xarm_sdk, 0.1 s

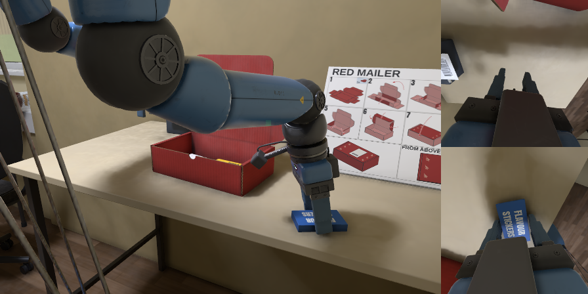R 416 -312 17, 12 -17 -98, -82 -57 0, 60. L 572 291 125, 0 0 -100, -100 0 0, 40. Base. Camera -130 -459 325, 79 53 -30, 56 -83 0
right.set_servo_cartesian([415.8, -312.5, 16.7, -179.9, -12.4, -55.0])
right.set_gripper_position(541)
left.set_servo_cartesian([572.4, 290.8, 125.0, 179.8, 0.1, -90.2])
left.set_gripper_position(358)
base.move(0.0, 0.0, 0.0)

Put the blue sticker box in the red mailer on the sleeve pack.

right.set_servo_cartesian([415.9, -312.5, 17.5, -179.9, -12.4, -55.0])
right.set_gripper_position(514)
left.set_servo_cartesian([572.3, 290.9, 125.1, 179.8, 0.1, -90.2])
base.move(-0.1, 0.1, 0.0)
